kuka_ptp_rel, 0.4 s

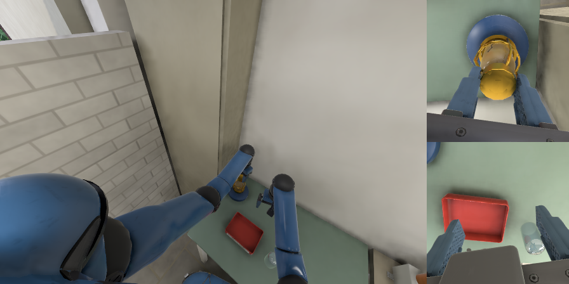R joints -14 15 100 0 -115 14, 499 -109 197, 0 0 -100, 0 -100 0, 94. L joints -16 41 53 0 -94 -16, 644 60 171, 0 0 -100, 53 85 0, 43. Torso joints 845. Base. Camera 108 30 927, 69 27 -68, 36 -93 0

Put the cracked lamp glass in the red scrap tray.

R: PTP_REL {A1 0.00, A2 -0.04, A3 0.09, A4 0.00, A5 -0.03, A6 0.00}
L: PTP_REL {A1 0.12, A2 -0.42, A3 0.78, A4 0.39, A5 -0.12, A6 14.23}
L: GRIP(32.5)
